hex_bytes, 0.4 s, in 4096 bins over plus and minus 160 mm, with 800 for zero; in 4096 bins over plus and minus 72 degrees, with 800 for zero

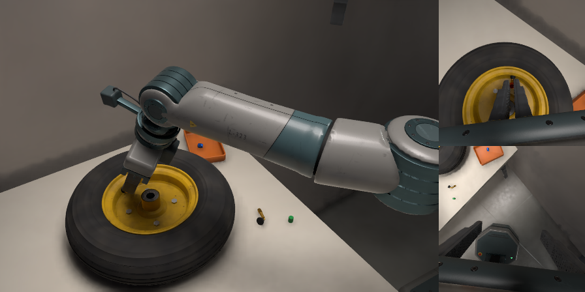R 249 324 839, 0 100 0, 30 0 95, 128. L -161 568 568, -36 90 22, 21 -15 96, 9. Camera 654, 1 64 77, 100 -1 0

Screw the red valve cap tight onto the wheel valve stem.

8037F98018008007FF0007FF7FB7FF7FB801801CBB
